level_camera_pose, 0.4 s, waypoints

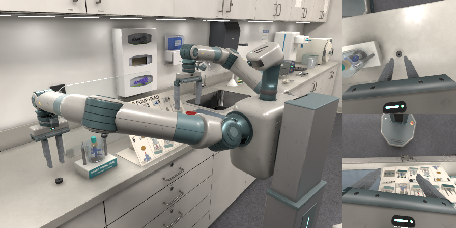R 86 380 1208, 0 100 0, -78 0 -62, 128. L -457 518 878, 0 100 0, -66 0 -75, 36. Base. Camera 615, 0 34 94, 100 0 0
R522595552500600500422500438128 L386629469500600500434500425036 B500500500

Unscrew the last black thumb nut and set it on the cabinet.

L391614474500600500410500457036
